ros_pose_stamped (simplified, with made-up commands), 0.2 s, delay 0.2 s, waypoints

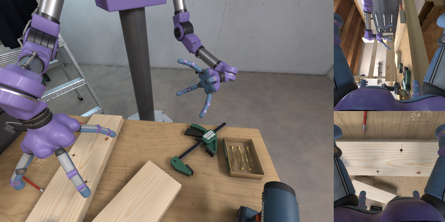R 572 -551 826, 5 2 -100, -5 100 1, 195, tips 0 -137 159, 136 0 163, 0 138 162, -138 0 162. L 538 -23 851, -8 -100 1, -71 5 -71, 195, tips 0 137 158, 137 0 162, 0 -137 162, -139 0 161. Camera 949 -453 1281, -58 42 -70, 60 80 -1
right_pose: {position: {x: 0.5721, y: -0.5507, z: 0.8261}, orientation: {x: -0.022, y: 0.999, z: 0.007, w: 0.025}}
right_gripper: {position: 0.1954}
right_thumb: {thumb_x: 0.0000, thumb_y: -0.1367, thumb_z: 0.1587}
right_index: {index_x: 0.1362, index_y: -0.0004, index_z: 0.1626}
right_middle: {middle_x: 0.0001, middle_y: 0.1383, middle_z: 0.1618}
right_ring: {ring_x: -0.1382, ring_y: 0.0000, ring_z: 0.1617}
left_pose: {position: {x: 0.5381, y: -0.0229, z: 0.8511}, orientation: {x: 0.244, y: -0.660, z: 0.646, w: 0.297}}
left_gripper: {position: 0.1954}
left_thumb: {thumb_x: 0.0000, thumb_y: 0.1371, thumb_z: 0.1584}
left_index: {index_x: 0.1372, index_y: 0.0000, index_z: 0.1620}
left_middle: {middle_x: -0.0003, middle_y: -0.1374, middle_z: 0.1619}
left_ring: {ring_x: -0.1386, ring_y: 0.0000, ring_z: 0.1615}

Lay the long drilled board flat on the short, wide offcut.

right_pose: {position: {x: 0.5721, y: -0.5507, z: 0.7811}, orientation: {x: -0.022, y: 0.999, z: 0.007, w: 0.025}}
right_thumb: {thumb_x: 0.0000, thumb_y: -0.1247, thumb_z: 0.1698}
right_index: {index_x: 0.1201, index_y: -0.0004, index_z: 0.1722}
right_middle: {middle_x: 0.0001, middle_y: 0.1211, middle_z: 0.1719}
right_ring: {ring_x: -0.1211, ring_y: 0.0000, ring_z: 0.1720}
left_pose: {position: {x: 0.5375, y: -0.0221, z: 0.8512}, orientation: {x: 0.244, y: -0.660, z: 0.646, w: 0.297}}
left_thumb: {thumb_x: 0.0000, thumb_y: 0.1371, thumb_z: 0.1585}
left_index: {index_x: 0.1380, index_y: 0.0000, index_z: 0.1614}
left_middle: {middle_x: -0.0003, middle_y: -0.1381, middle_z: 0.1614}
left_ring: {ring_x: -0.1386, ring_y: 0.0000, ring_z: 0.1610}
